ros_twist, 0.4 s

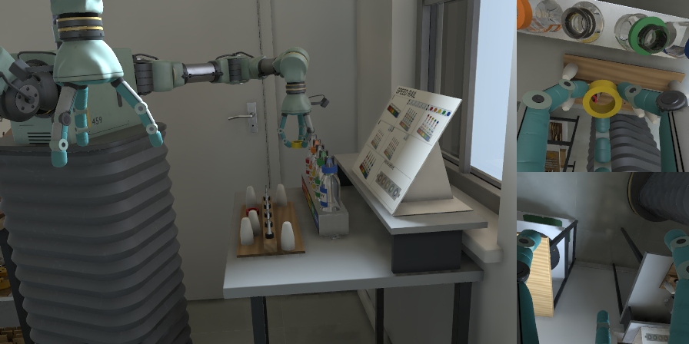R 378 -358 400, 0 0 -100, 0 100 0, 142, tips 0 -82 147, 71 41 147, -71 41 147. L 474 397 240, 0 -1 -100, 87 -50 0, 38, tips 0 26 147, 24 -13 147, -23 -14 146. Base. Camera 828 -875 516, -35 90 -27, 94 34 -7

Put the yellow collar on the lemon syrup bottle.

right_twist: {linear: {x: 0.000, y: 0.000, z: 0.000}, angular: {x: 0.00, y: 0.00, z: 0.00}}
right_gripper: {position: 0.142}
right_thumb: {thumb_x: 0.000, thumb_y: 0.000, thumb_z: 0.000}
right_index: {index_x: 0.000, index_y: 0.000, index_z: 0.000}
right_middle: {middle_x: 0.000, middle_y: 0.000, middle_z: 0.000}
left_twist: {linear: {x: 0.084, y: 0.101, z: 0.038}, angular: {x: -0.01, y: 0.00, z: -0.07}}
left_gripper: {position: 0.023}
left_thumb: {thumb_x: 0.000, thumb_y: 0.000, thumb_z: 0.000}
left_index: {index_x: -0.003, index_y: -0.003, index_z: -0.002}
left_middle: {middle_x: -0.003, middle_y: 0.001, middle_z: 0.000}
cmd_vel: {linear: {x: 0.000, y: 0.000}, angular: {z: 0.000}}
